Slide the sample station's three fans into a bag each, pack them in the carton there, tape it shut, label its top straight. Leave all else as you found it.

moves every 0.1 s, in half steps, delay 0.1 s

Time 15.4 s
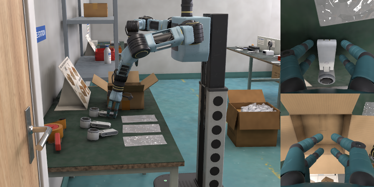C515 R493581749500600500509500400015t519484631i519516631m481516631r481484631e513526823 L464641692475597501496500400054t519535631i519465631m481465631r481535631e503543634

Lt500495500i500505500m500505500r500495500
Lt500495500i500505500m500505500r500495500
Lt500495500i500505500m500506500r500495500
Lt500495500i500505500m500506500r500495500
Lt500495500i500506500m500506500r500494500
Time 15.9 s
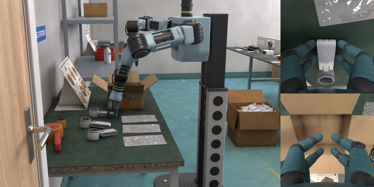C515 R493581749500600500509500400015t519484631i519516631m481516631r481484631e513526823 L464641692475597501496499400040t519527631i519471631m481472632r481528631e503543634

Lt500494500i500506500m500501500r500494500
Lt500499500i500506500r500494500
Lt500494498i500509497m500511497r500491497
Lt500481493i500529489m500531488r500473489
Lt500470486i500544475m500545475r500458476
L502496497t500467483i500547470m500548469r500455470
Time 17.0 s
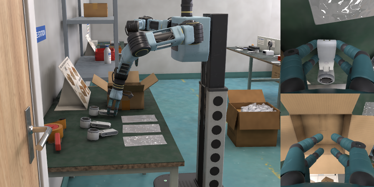C515 R493581749500600500509500400015t519484631i519516631m481516631r481484631e513526823 L465636687475597501496499400030t519522630i519476631m481475631r481522631e504538627

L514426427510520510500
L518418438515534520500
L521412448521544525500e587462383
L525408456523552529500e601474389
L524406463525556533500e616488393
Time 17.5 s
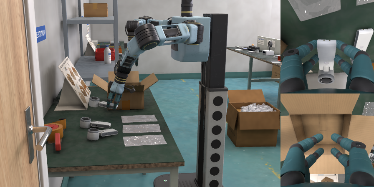C515 R493581749500600500509500400015t519484631i519516631m481516631r481484631e513526823 L467621674467593514477507403030t519522630i519476631m481475631r481522631e518529606

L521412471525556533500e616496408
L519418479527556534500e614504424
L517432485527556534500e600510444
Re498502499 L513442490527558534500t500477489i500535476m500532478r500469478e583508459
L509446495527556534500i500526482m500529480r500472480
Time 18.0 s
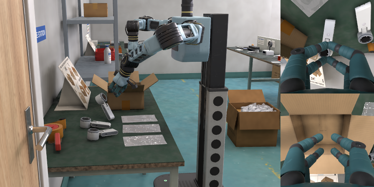C515 R493581748500600500509500400015t519484631i519516631m481516631r481484631e513526823 L471605669460580544440513421000t519506624i519497623m481495624r481504624e539529591

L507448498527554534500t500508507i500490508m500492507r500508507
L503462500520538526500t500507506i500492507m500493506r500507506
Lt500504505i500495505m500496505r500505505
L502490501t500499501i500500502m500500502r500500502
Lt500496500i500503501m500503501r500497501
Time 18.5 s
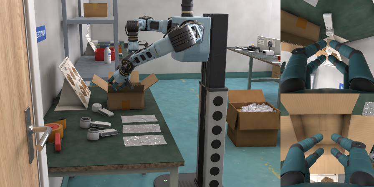C515 R493581748500600500509500400015t519484631i519516631m481516631r481484631e513526823 L472597669462566565419510443005t519512631i519490630m481490631r481510630e546531588

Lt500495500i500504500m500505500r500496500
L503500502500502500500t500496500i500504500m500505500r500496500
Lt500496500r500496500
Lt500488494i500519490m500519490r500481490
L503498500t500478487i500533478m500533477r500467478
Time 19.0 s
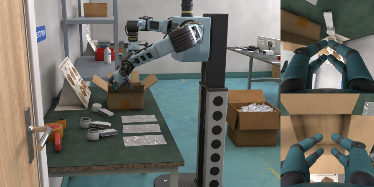C515 R493581748500600500509500400015t519484631i519516631m481516631r481484631e513526823 L472597670463566566418510444000t519507631i519493631m481493632r481507631e546531588

Lt500484491i500525485m500525485r500476485
Lt500492496i500514492m500514492r500486492
L502500501t500498499i500506497m500506497r500495497
L498512509494498495500t500503499i500500498m500500498r500500498
L494532518485496490500t500515501i500486500m500486500r500514500
Re498502499 L490546528477494487500t500526501i500473501m500474501r500526501e433494526
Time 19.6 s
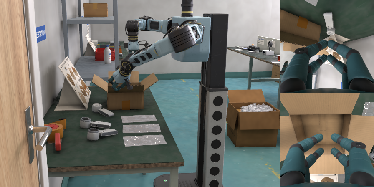C515 R493581748500600500509500400015t519484631i519516631m481516631r481484631e513526823 L472599670464568564419510443002t519510630i519492630m481492630r481508630e544531589

L488554531474492485500t500525501i500473501m500473501r500527501
L487558533471490485500t500515500m500482500r500518500
L485558532471490485500
L487558533471490485500
L487558533471490485500i500499500
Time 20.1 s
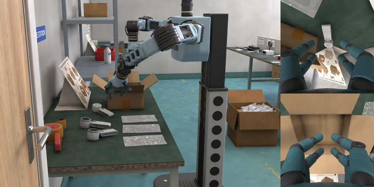C515 R493581749500600500509500400015t519484631i519516631m481516631r481484631e513527823 L469611676469582548423508437052t519534631i519466631m481466631r481534631e529530597

L486558534471492485500t500499500
L484560533471492485500i500501500m500501500r500499500
L484558533472492483500
L487560533472490483500
L487558533472490483500
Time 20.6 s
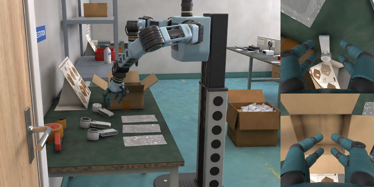C515 R493581749500600500509500400015t519484631i519516631m481516631r481484631e513527823 L466623682477593530427504432051t519533631i519466631m481466631r481534631e514533610

L487558533471492485500e440522595
L490546525476494489500
L496528518485496493500
hold
hold
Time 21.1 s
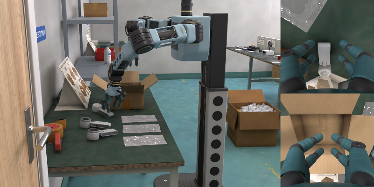C515 R493581749500600500509500400015t519484631i519516631m481516631r481484631e513526823 L464632687484597516430500428051t519533631i519466631m481467631r481533631e506536623

hold
hold
L484504510505500497500
L467510522508500493500
L458518531509500492500
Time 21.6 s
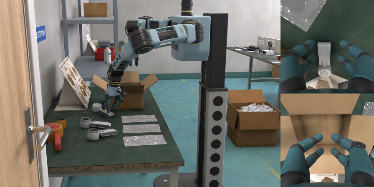C515 R493581749500600500509500400015t519484631i519516631m481516631r481484631e513526823 L462632688485597517430502428051t519533631i519466631m481467631r481533631e506538625

L461522536508500493500
L477528535504500498500
L494530531498500503500
L503534522494500508500
L506534512493500509500
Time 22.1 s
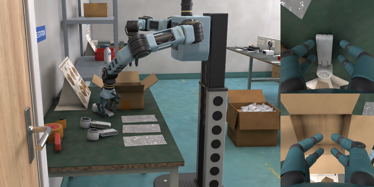C515 R493581749500600500509500400015t519484631i519516631m481516631r481484631e513526823 L457638695487597518430504428051t519533631i519466631m481467631r481533631e504544633

L505526507494500508500
hold
hold
hold
hold
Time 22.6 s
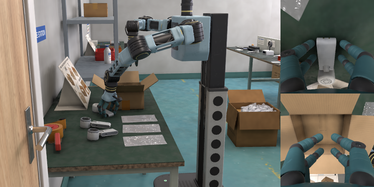C515 R493581749500600500509500400015t519484631i519516631m481516631r481484631e513526823 L458642695484597516430500428051t519533631i519466631m481467631r481533631e503545635

Lt500495500i500505500m500505500r500495500
hold
Lt500494500i500505500m500505500r500495500
Lt500494500i500505500m500506500r500495500
Lt500494500i500506500m500506500r500495500
Lt500494500i500506500m500506500r500495500
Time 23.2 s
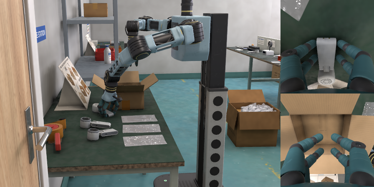C515 R493581749500600500509500400015t519484631i519516631m481516631r481484631e513526823 L458641695484597516430500428036t519525632i519473631m481473632r481527631e503545635

Lt500499500i500501500m500500499r500495500
Lr500498499
Lt500486495i500520493m500521493r500481494
Lt500474489i500539482m500539482r500465483
Lt500466482i500549469m500549470r500455471
hold
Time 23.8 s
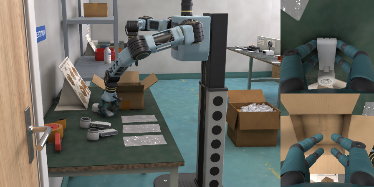C515 R493581749500600500509500400015t519484631i519516631m481516631r481484631e513526823 L458642695484597516430500428031t519522630i519475631m481475631r481522631e503545635

hold
Lt500469484r500456472
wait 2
L501488486
L501476470e501478476
L506460451
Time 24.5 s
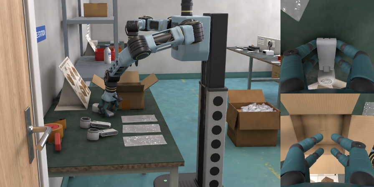C515 R493581749500600500509500400015t519484631i519516631m481516631r481484631e513526823 L457640693484597516430500428030t519522630i519475631m481475631r481522630e503544633

L511450437
L519440431502502501500
L523432429505504504500
L528418433515512510500
L532402436526518515500
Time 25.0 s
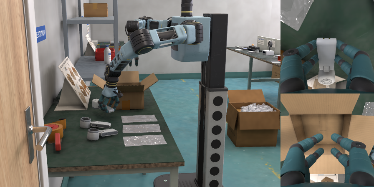C515 R493581749500600500509500400015t519484631i519516631m481516631r481484631e513527823 L460629681482597518429500430030t519522630i519475631m481475631r481522630e509535618

Re498502499 L534390440535524520500e597460378
Re498500499 L537384447541528522500e612470384
L534390458543530524500e613484403
L531402471544530525500
L528414481543530526500
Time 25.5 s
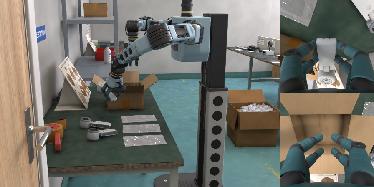C515 R493581748500600500509500400015t519484631i519516631m481516631r481484631e513527823 L466608672475585546417505444030t519522630i519475631m481475631r481522630e529529596

L524424489543530526500
L523430493543530526500
L522432495545530528500
L522432497545530528500
L521434496543528526500
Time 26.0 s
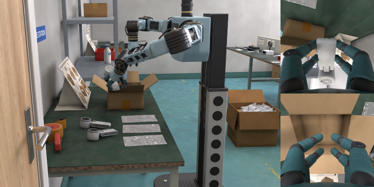C515 R493581748500600500509500400015t519484631i519516631m481516631r481484631e513527823 L471592671474561575406503466030t519522630i519475631m481475631r481522630e544534589

L514452498531520519500
L508470499
hold
L502494501506502502500
hold
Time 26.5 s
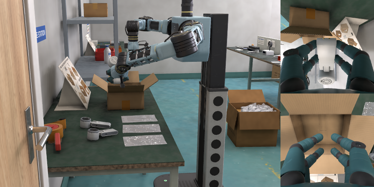C515 R493581748500600500509500400015t519484631i519516631m481516631r481484631e513527823 L473587671476551582404500472030t519522630i519475631m481475631r481522630e548536587

hold
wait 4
L503498502
hold
hold
L503498502 B499503500
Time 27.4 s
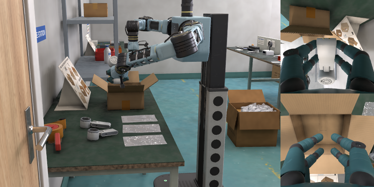C515 R493581748500600500509500400015t519484631i519516631m481516631r481484631e513527823 L473587671476550583404500473030t519522630i519475631m481475631r481522630e548537587

B496512500
B491524500
B486536500
B483546500
B481553500
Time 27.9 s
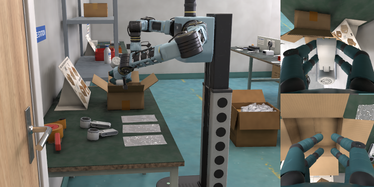C515 R500581735500600500509500400015t519484631i519516631m481516631r481484631e519527809 L479587658476550583404500473030t519522630i519475631m481475631r481522630e555536573

B479558500
B478559499
B479557499
B481552500
B483545500
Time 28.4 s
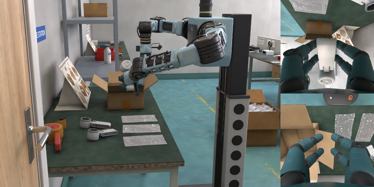C515 R515581703500600500508500400015t519484631i519516631m481516631r481484631e533527780 L494587625476550583404500473030t519522630i519475631m481475631r481522630e568537545

B487535500
B492523500
Lt500469486i500548469 B496510500
hold
hold
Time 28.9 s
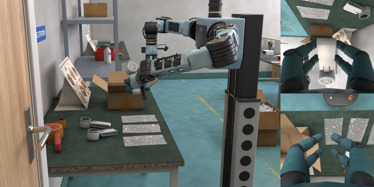C515 R518581695500600500508500400015t519484631i519516631m481516631r481484631e538527770 L498588618476550583404500473030t519522630i519475631m481475631r481522630e573537534

hold
hold
hold
hold
hold
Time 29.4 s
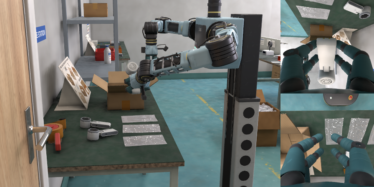C515 R518581695500600500508500400015t519484631i519516631m481516631r481484631e538527770 L498587618476550583404500473030t519522630i519475631m481475631r481522630e573537534

hold
R501534480500498500500
R499568459500496503500
R499596446500494503500
R499608443
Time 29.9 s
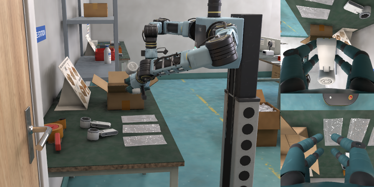C515 R518589691500600500510500400015t519484631i519516631m481516631r481484631e533530766 L498587618476550583404500473030t519522630i519475631m481475631r481522630e573537535

R500616454498496503500
R503622467e474552462
R505626481e484552469
R503628492e490550474
R504630498
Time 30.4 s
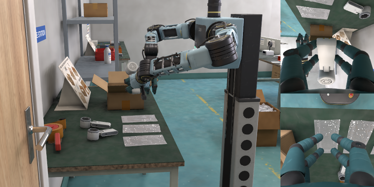C515 R517613684499600500511500401015t519484631i519516631m481516631r481484631e528540758 L498587618476550583404500473030t519522630i519475631m481475631r481522630e573537534

R503624500
R503590502
R503552502
hold
Li500548468
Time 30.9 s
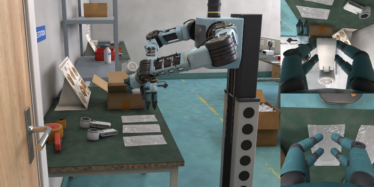C515 R518630684499600500512500401015t519484631i519516631m481516631r481484631e527547755 L498587618476550583404500473030t519522630i519475631m481475631r481522630e573537534

hold
hold
R502524504
R504546508500502500500
R505560507
R503558505
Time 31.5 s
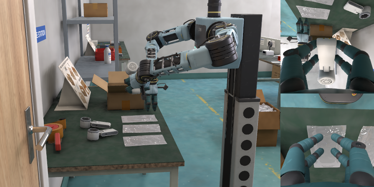C515 R518635685499600500511500401015t519484631i519516631m481516631r481484631e528550754 L498587618476550583404500473030t519522630i519475631m481475631r481522630e573537534

R503548502
R503534502
R503520502
R502510501
hold
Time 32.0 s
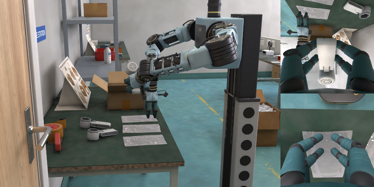C515 R518642685498600500511500401015t519484631i519516631m481516631r481484631e528553753 L498587618476550583404500473030t519522630i519475631m481475631r481522630e573537534

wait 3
R502502501
R502504501
R502506501
R502508501
Ri500501500
hold
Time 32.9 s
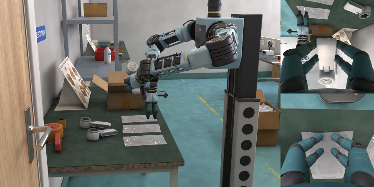C515 R518643685499600500511500401015t519484631i519515631m481516631r481484631e528553753 L498587618476550583404500473030t519522630i519475631m481475631r481522630e573537535

hold
Rt500504500i500496500m500495500r500505500
hold
R502506501m500495500r500505500
Rt500504500i500496500m500495500r500505500
R502506504i500496501m500495500r500505500
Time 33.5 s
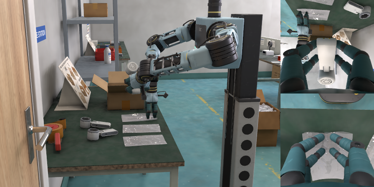C515 R518643685498600500511500401009t519488631i519513631m481511631r481489631e528553753 L498587618476550583404500473030t519522630i519475631m481475631r481522630e573537535

Rt500504501m500495500r500505500
Rt500504501i500496500m500495500r500505500
Rt500504501i500501500m500494500r500506500
R502506504t500505500m500493499
Rt500506500m500498499r500507499
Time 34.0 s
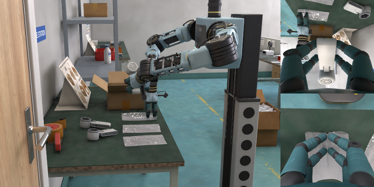C515 R518643685498600499511500401001t519493632i519510631m481508632r481493632e528553753 L498587618476550583404500473030t519522630i519475631m481475631r481522630e573537535

Rt500503499i500498499m500495498r500504498
Rt500512493i500479490m500477488r500522488
R502506501t500523485i500463477m500461473r500537473
Rt500530477i500455463m500453459r500545459
hold
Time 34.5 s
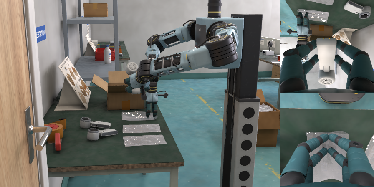C515 R518643685498600499511500401000t519496631i519510631m481508632r481494632e528553753 L498587618476550583404500473030t519522630i519475631m481475631r481522630e573537535

Lt499470486i501548467r501456471
Ri500457464
hold
hold
hold
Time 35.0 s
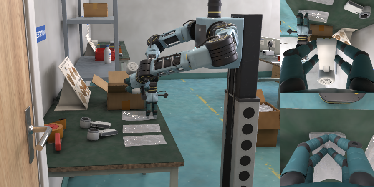C515 R518643685498600500511500401000t517498630i519509631m481507632r481494632e528553753 L498587618476550583404500473030t518522630i519476631m481475631r481522630e573537535

Rt502528479
R500502503t502525483i500461469m500458465r500542464
R500490503t502521487i500465476m500463473r500538472
R500478503t502518489i500469480m500467477r500535476
R502466501t501516491i500472483m500469480r500532479
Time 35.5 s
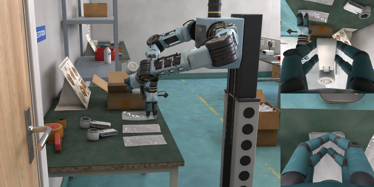C515 R518642685498600500511500401000t517498629i519509631m481507632r481493633e528553753 L498588618476550583404500473030t518522630i519476631m481475631r481522630e573537535

R503456500t501515492i500474485m500472483r500530482
R502446501t501514493i500475486m500473484r500528483
R502436501t501513493i500476487m500475485r500527484
R498428499i500476487m500476486
R492420491500504497500t501512494i500477488m500476487r500526486
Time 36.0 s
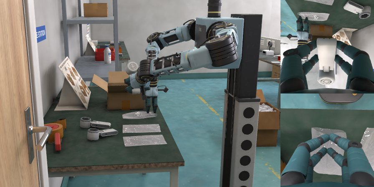C515 R518631685498600499511499401000t518498630i519511632m481506632r481493633e529548756 L498587618476550583404500473030t518522630i519476631m481475631r481522630e573537534

R481418482495516491500t501511494i500477488r500525486
R471416472490526484500i500478488m500477487
R462418465486532479500m500477487r500524486e486470489
R457418461486536476500t500511494
R454418458485536478500
